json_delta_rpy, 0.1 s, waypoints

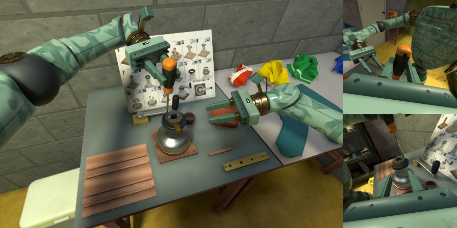R 541 -79 938, -11 96 -27, 99 11 -1, 44. L 526 48 1073, -70 -66 -26, -68 73 -4, 32. Base. Head 6 46. Camera 180 8 1296, 69 7 -72, 10 -100 0

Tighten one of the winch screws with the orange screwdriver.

{"right": {"position": {"x": 0.0, "y": 0.2, "z": 0.6}, "rotation": {"roll": -0.2, "pitch": -0.3, "yaw": -0.2}}, "left": {"position": {"x": -0.8, "y": -0.7, "z": 14.6}, "rotation": {"roll": -0.4, "pitch": -0.2, "yaw": 6.8}, "grip": 0.21}, "base": {"forward": 0.2, "left": 0.3, "turn_left": 0.0}, "head": {"pan": 0.1, "tilt": 0.0}}
